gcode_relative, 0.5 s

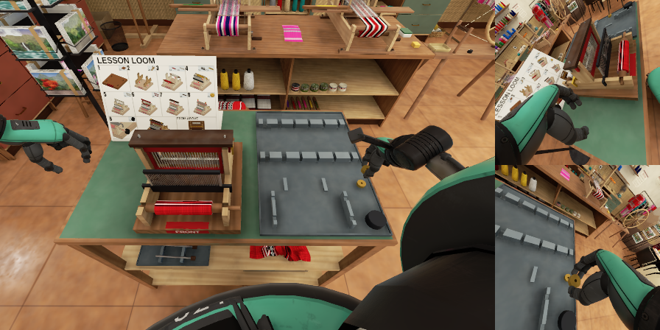R 303 -459 956, 0 -1 -100, 73 -69 1, 21, tips 15 28 124, 24 64 125, 6 63 125, -10 42 56, -22 42 51. L 542 256 1007, 0 0 -100, -32 95 0, 44, tips 15 -17 124, 24 -76 125, 6 -77 125, -10 -40 66, -21 -39 60. Base. Head -20 51. Camera 80 -26 1427, 58 -22 -79, -35 -94 1

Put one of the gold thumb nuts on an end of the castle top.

T1 G91 G1 X54.6 Y79.6 Z59.2 A0.1 B-0.3 C13.2 S5.6
T2 G91 G1 X0.0 Y0.0 Z0.0 A0.0 B0.0 C0.0 S44.8
